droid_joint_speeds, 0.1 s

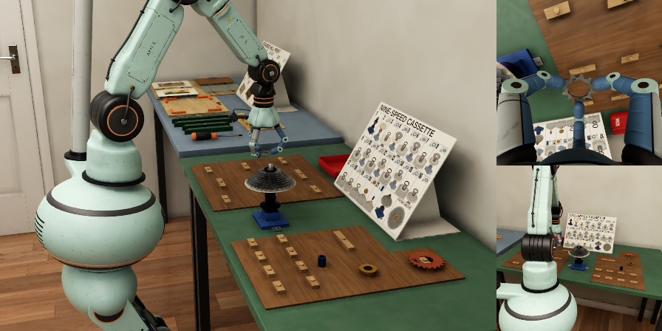R joints -2 18 117 0 38 -33, 416 21 135, 0 1 -100, 82 57 0, 44, tips 0 -32 134, 26 15 133, -25 14 132. Torso joints 291. Base. Camera -362 -1550 718, 40 86 -33, 91 -42 -1

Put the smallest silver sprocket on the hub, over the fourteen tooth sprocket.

[0.49, -0.36, 0.17, 0.05, 0.16, -0.44, 0.79, 0.000, 0.000, 0.000, 0.000, 0.000, 0.000, 0.000, 0.000, 0.000, 0.000, 0.000, 0.000, 0.00]
